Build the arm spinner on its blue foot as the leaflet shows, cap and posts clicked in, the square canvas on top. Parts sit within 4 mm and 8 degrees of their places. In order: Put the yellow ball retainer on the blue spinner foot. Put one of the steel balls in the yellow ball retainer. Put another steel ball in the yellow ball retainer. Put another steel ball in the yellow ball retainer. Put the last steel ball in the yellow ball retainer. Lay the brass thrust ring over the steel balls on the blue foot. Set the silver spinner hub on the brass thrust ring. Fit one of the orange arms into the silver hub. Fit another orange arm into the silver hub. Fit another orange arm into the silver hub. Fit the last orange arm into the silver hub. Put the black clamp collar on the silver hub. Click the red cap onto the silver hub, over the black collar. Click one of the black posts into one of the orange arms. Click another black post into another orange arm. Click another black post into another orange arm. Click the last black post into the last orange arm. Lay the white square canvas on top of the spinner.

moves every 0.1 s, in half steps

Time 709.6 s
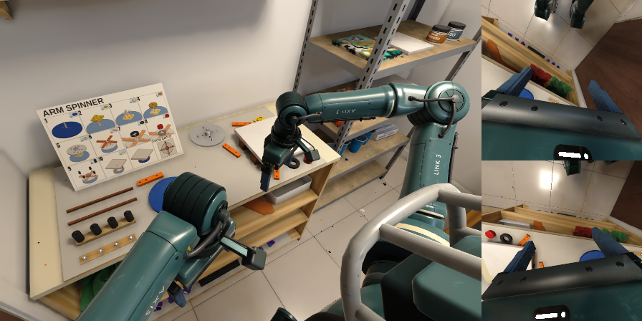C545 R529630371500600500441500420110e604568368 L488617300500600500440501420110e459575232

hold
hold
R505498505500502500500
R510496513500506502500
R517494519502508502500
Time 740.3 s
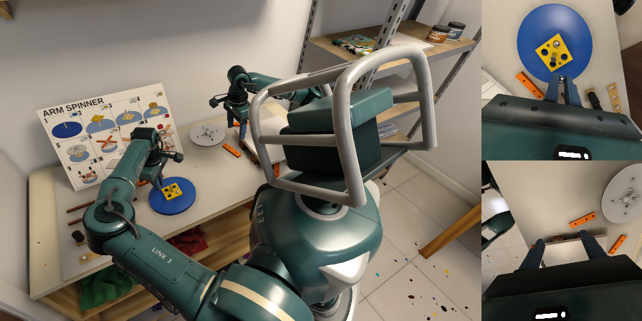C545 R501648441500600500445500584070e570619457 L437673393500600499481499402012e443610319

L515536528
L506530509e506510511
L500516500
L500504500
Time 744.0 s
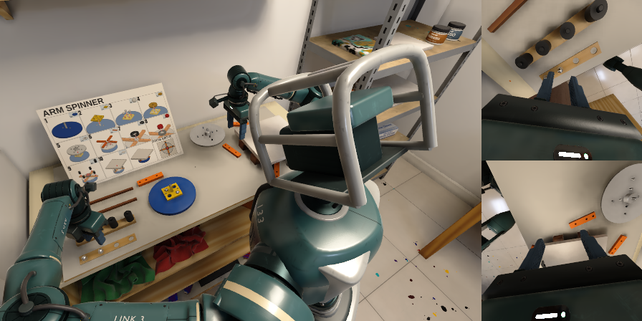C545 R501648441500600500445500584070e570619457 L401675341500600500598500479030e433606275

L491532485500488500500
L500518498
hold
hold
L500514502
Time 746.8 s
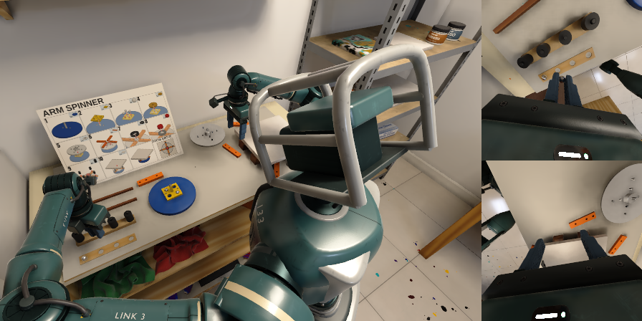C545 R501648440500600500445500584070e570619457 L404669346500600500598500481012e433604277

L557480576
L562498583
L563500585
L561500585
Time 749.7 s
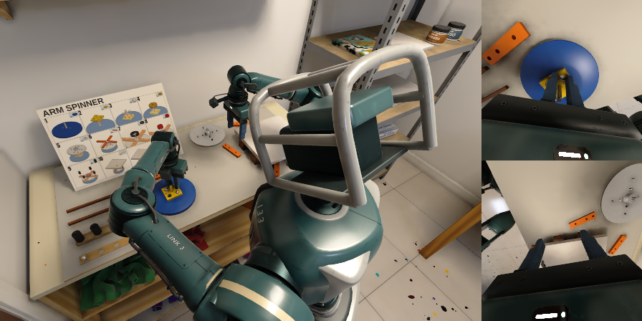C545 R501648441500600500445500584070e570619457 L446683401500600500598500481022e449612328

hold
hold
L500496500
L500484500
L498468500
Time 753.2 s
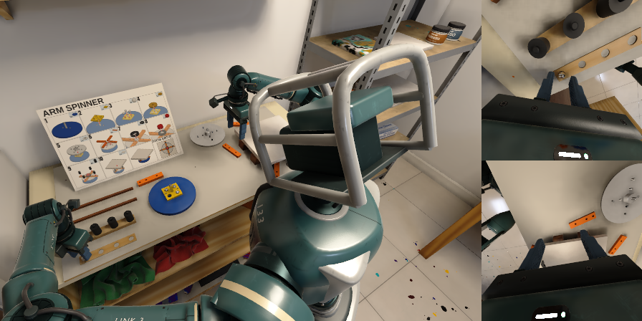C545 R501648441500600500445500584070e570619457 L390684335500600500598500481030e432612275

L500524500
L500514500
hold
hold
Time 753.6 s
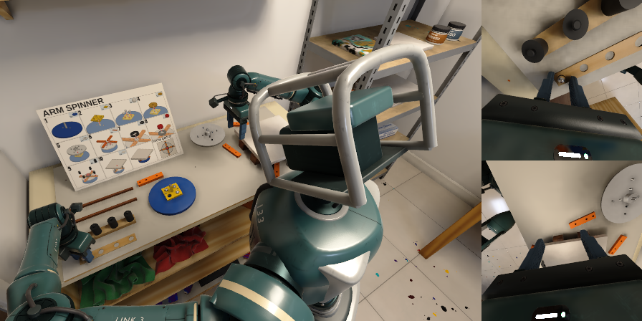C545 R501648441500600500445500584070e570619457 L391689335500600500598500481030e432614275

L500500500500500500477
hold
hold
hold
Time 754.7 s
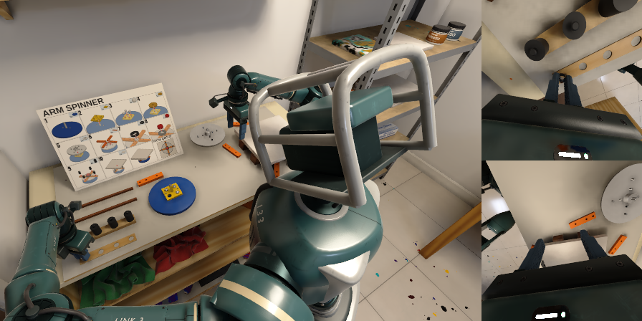C545 R501648441500600500445500584070e570619457 L391686335500600500598500481012e432612275

L510426511
L532434535
L555454560
L571478575
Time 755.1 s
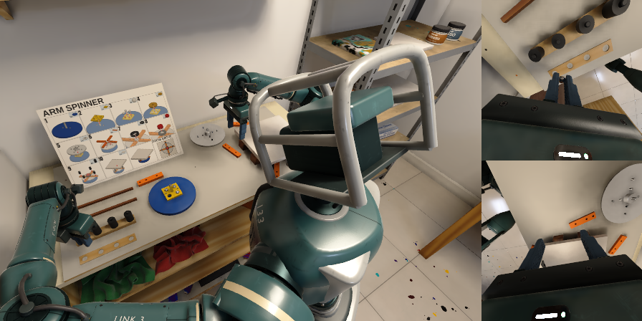C545 R501648440500600500445500584070e570619457 L397673342500600500598500481012e432606276

L574492579
L576500581e503490556
L576500581e506488560
L576500581e508490563
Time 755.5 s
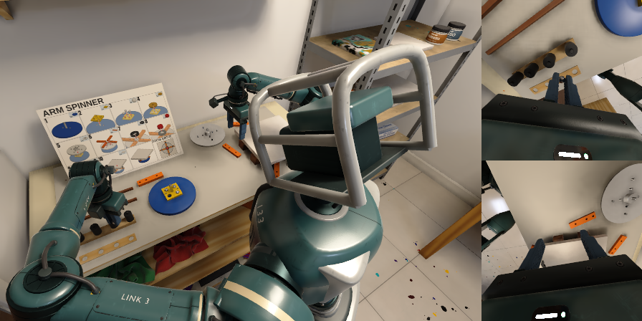C545 R501648441500600500445500584070e570619457 L413672359500600499598500481012e433604287

L576500581
L576500581
L574500581
L574500581
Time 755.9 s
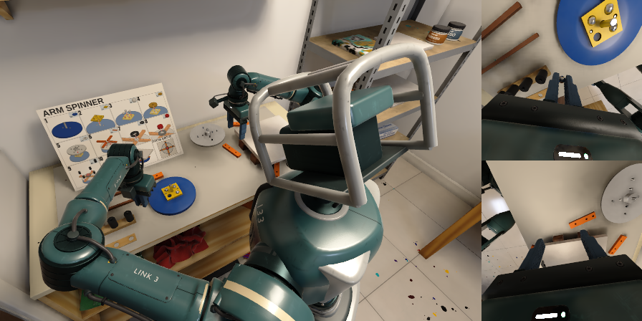C545 R501648441500600500445500584070e570618457 L429672375500600499598500481012e436603302

L572504579
L562516567
L549530551
L527536530
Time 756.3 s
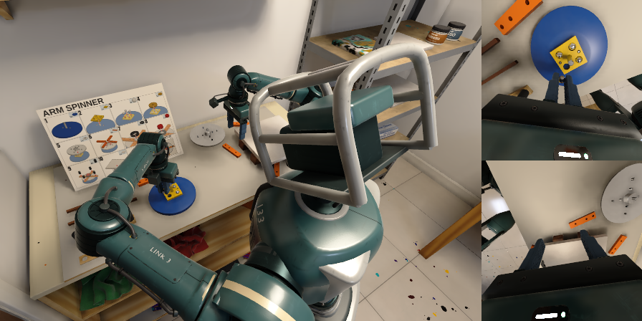C545 R501648441500600500445500584070e570618457 L441674388500600499598500481012e442606316

L510532511
L500518500
hold
L500500500
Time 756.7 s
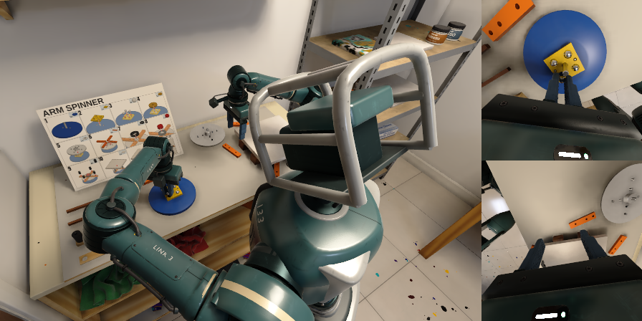C545 R501648441500600500445500584070e570618457 L443679391500600500598500481012e442608317

hold
L500502500
L502508500
L502514502
L502518502
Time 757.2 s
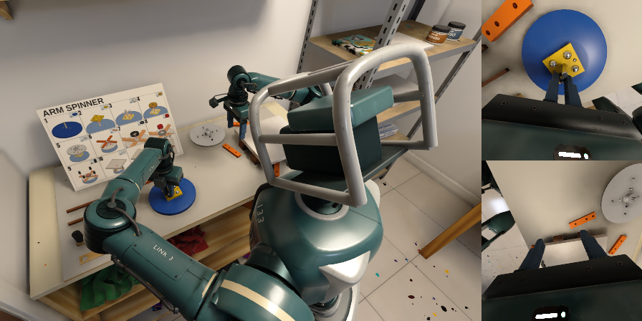C545 R501648441500600500445500584070e570618457 L444681391500600500598500481012e442609318

L500516500
L500510500
hold
hold
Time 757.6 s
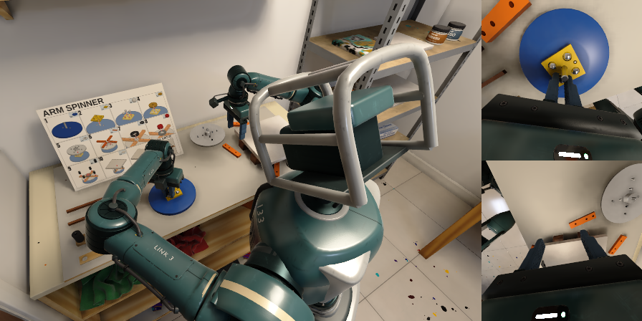C545 R501648440500600500445500584070e570618457 L444683391500600500598500481012e442610318

R505506515500500500460 L500502500500500500510
R510512533500500500460 L500500500
R517520554500500500460 L500488500
R524528571500502500460 L499472494
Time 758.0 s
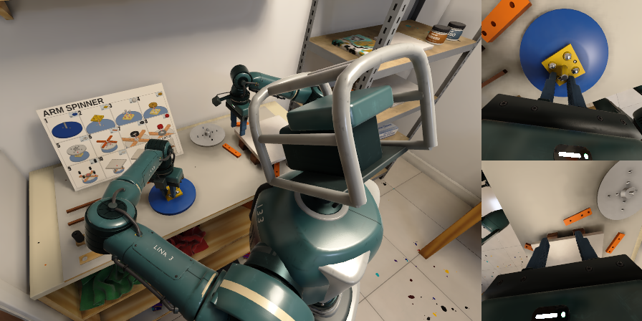C545 R503650447500600500445500584051e574619456 L444682391500600500598500481022e442609318

R531534588500502500460 L496456474e491464471
R532538598500502500460 L493450448
R533538600500502500467 L492452424500498500500
R531538600 L491456408500496500500
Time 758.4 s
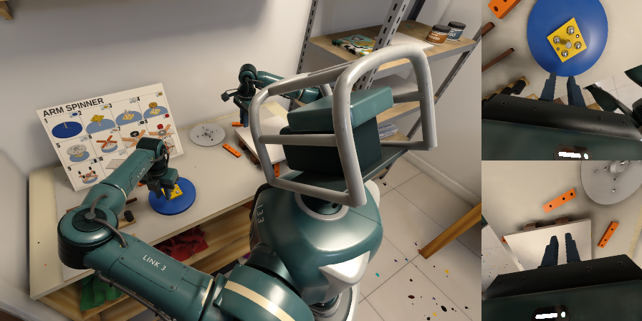C545 R510658466500600499447501585015e582620455 L442673382499600500598501482022e439602308

R533538600502502500500 L490458402
R533540600502502500500 L490458400500496498500
R533538602 L490460400
R531538600502502500500e494502501 L488460401498496498500
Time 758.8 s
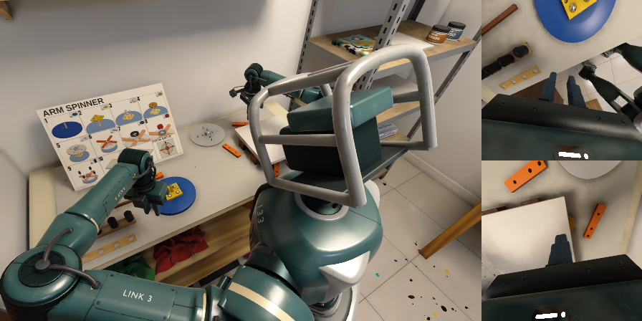C545 R518667489500600499448501585000e584622455 L440663358500600501599500484022e435596286

R529534590e483500505 L488458401
R523528577 L490458400498498500500
R515522556 L490460400498498500500
R510514537 L488460405498496500500e522492403
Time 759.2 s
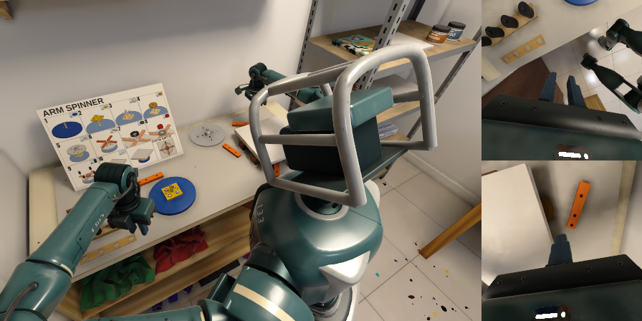C545 R523672503500600499448501586000e580622455 L438655341499600500599501486022e437593265

R503506518 L490464415e526494413
R501502506 L492470426500498498500
L493478446
L494486464
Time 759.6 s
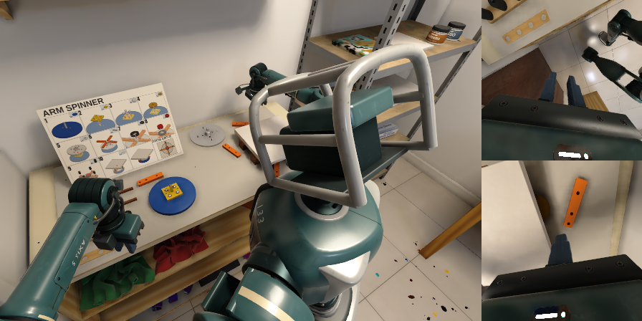C545 R523673505500600500448500586000e579622456 L436648324500600501599500487022e442593249

R500500500500502500500 L497494482498498500500
L499498494
hold
hold
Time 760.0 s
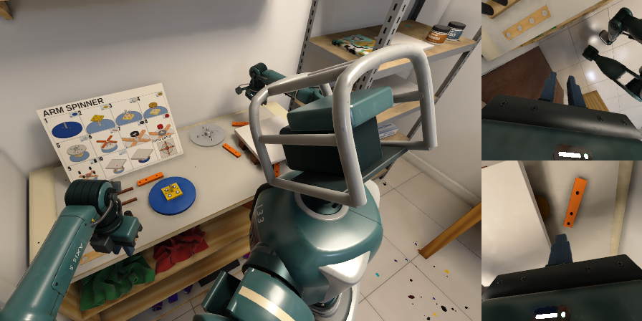C545 R523673505500600500449500586000e579622456 L435648323500600500599500488022e443594248

R501514496
R505526491
R510534486
R513532482
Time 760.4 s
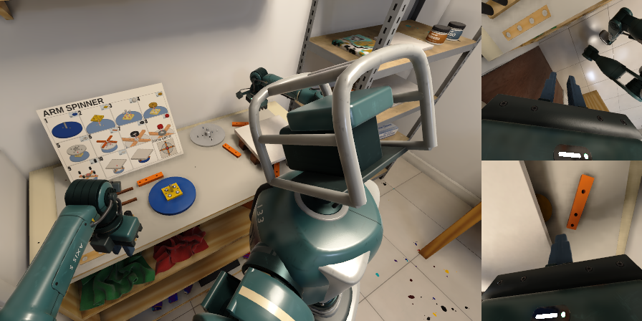C545 R524678504500600500449500586000e581623455 L435648323500600500599500488022e442594248

R514522475
R517508471
R517500469
R519500468
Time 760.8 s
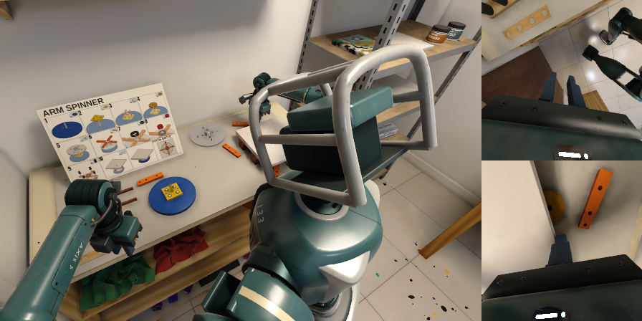C545 R528680497500600500449500586000e587622453 L435648323500600500599500488022e442594248

R518500473
R514500477
R508500487
hold
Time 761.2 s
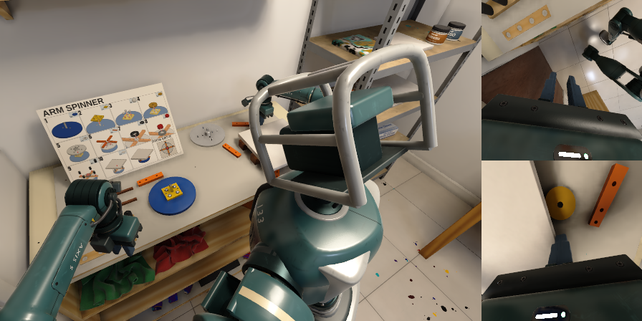C545 R530680494500600500449500586000e592621452 L435648323500600500599500488022e442594248

R500500498
hold
R498498500
R497488505
R493474509
R493458509500504500500
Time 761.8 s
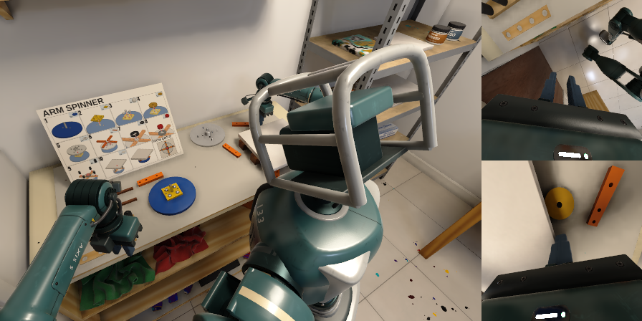C545 R530678494500600500449500586000e591621452 L435648323500600500599500488022e442594248

R494448503500512500540
R491456495500534500540
R485472492500554500540
R480488491500566500540
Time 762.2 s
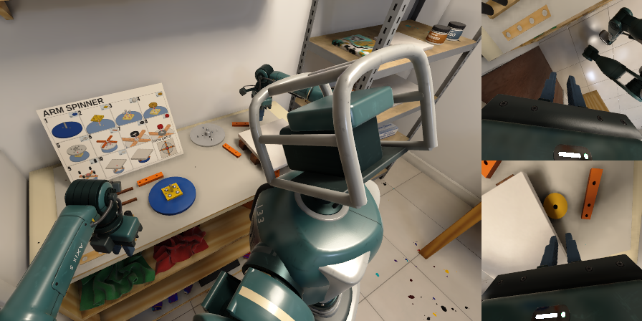C545 R528670494500600500464500593016e590620453 L435648323500600500599500488022e442594248

R480496491500570500540
R482500489500570500540
R482500491500570500540
R480502491500570500532
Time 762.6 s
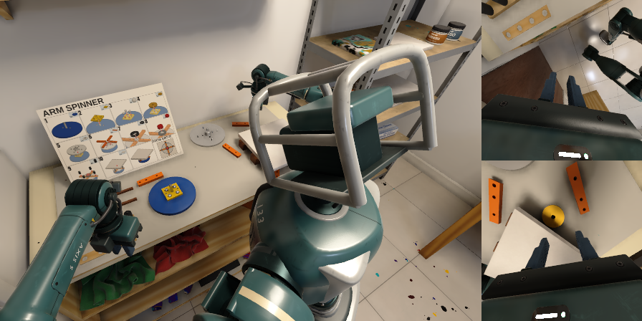C545 R524669492500600500519500598057e588621454 L435648323500600500599500488022e442594248

R480502491500570500500
R480502489500570500500
R482500491500570500500
R482504491500566500500e490498504
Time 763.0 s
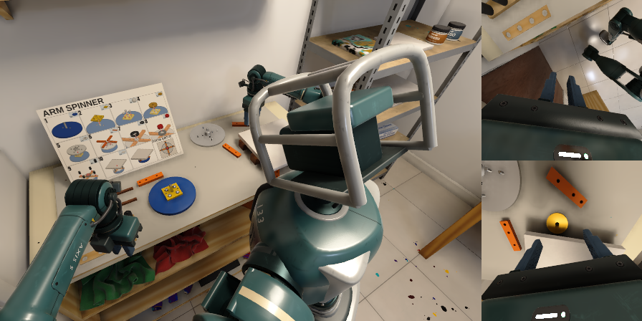C545 R520669490500600500564500577080e585622454 L435648323500600500599500488022e442594248

R483510493500558500500e490494504
R487516494500542500500e492500501
R493520497500526500500
R498514498
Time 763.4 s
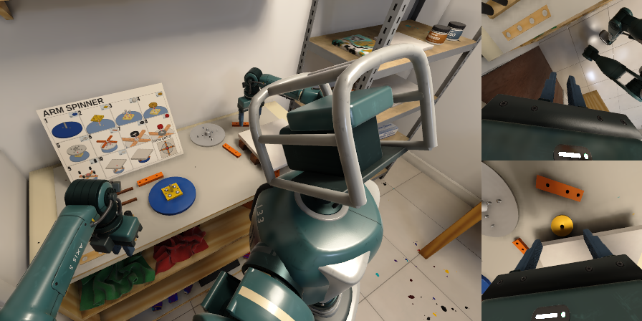C545 R517671489500600500584500554080e583622455 L435648323500600500599500488022e442594248

hold
R500500500500500500500
hold
R502504500
R502516500
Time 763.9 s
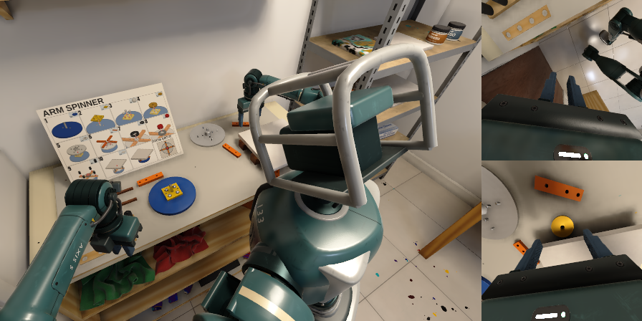C545 R517673489500600500586501551080e584622455 L435648323500600500599500488022e442594248

R502530500
R502548500
R502558500
R502554500
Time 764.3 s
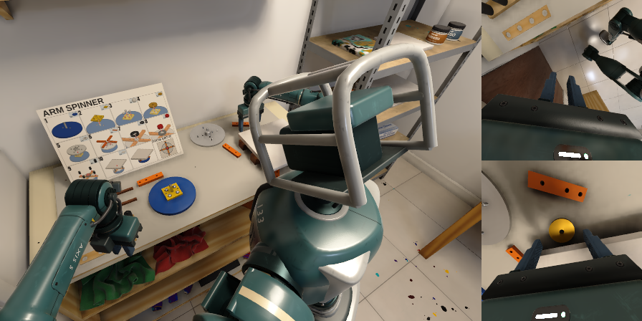C545 R517682489500600500586500551080e584624454 L435648323500600500599500488022e442594248

R500546498
R500534498
R500524500
R500514500
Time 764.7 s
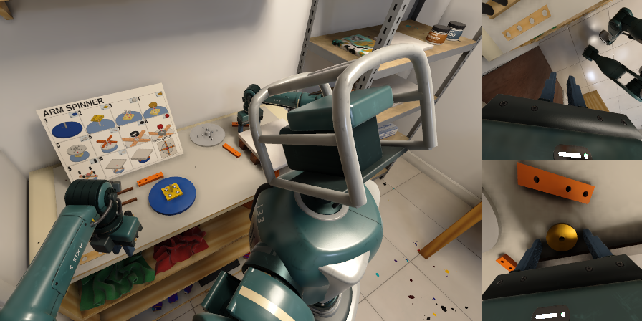C545 R517689489500600500586500551080e583625454 L435648323500600500599500488022e442594248

hold
R500500500
R500500500500500500469
hold
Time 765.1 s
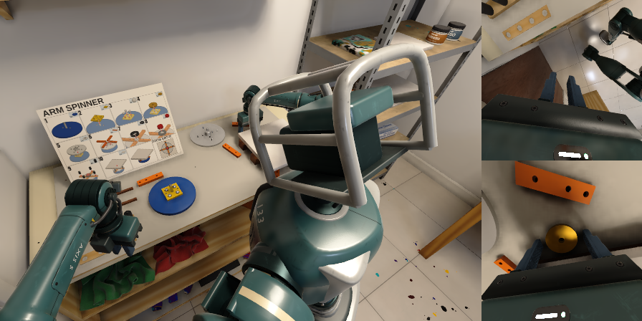C545 R517690489500600500586500551079e583625454 L435648323500600500599500488022e442594248

hold
hold
hold
hold
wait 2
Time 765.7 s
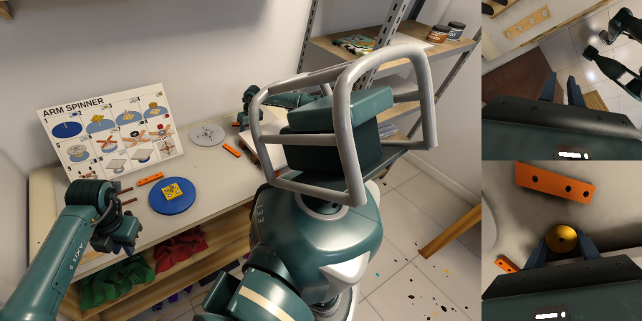C545 R517690489500600500586500551057e583625454 L435648323500600500599500488022e442594248

R498486502
R495474507
R489470518
R484470525
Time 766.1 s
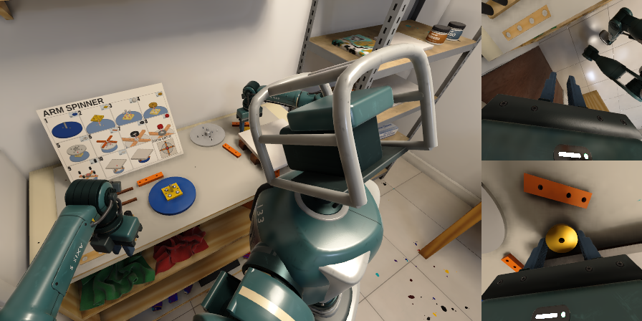C545 R516686491500600500586500551057e582625455 L435648323500600500599500488022e442594248

R485450519
R488428500
R477426469
R460442442
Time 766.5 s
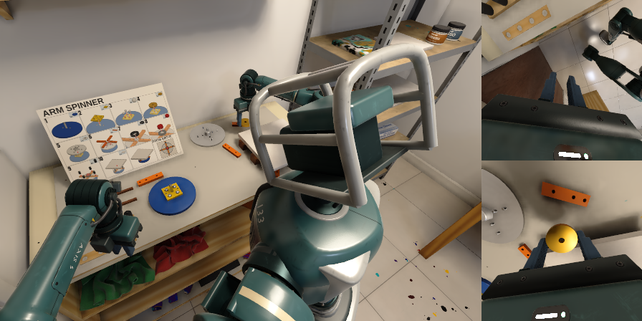C545 R513674490499600500586501551057e579623455 L435648323500600500599500488022e442594248

R445466424 L500500500
R441484414
R439496411e462502504
R439496411e454502504
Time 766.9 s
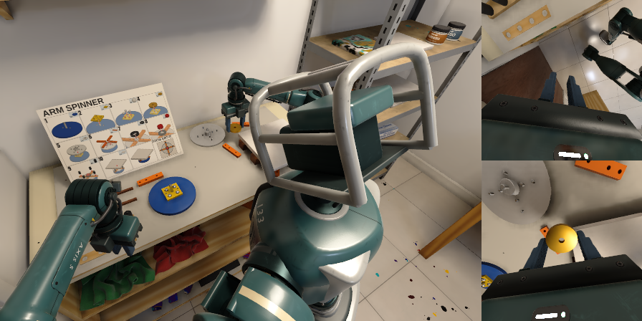C545 R499669471500600500586500551057e573624456 L435648323500600500599500488022e442593248

R439496411e448504503
R439496411e441504502
R439496411
R439494411500500500500
